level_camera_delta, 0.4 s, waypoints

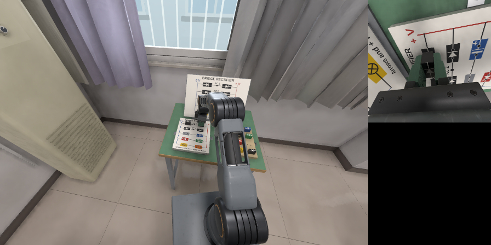R 117 659 610, 0 100 0, -17 0 -99, 18. Base. Camera 1529, 0 73 68, 100 0 0

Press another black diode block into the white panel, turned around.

R500511500500500500491 B500500500
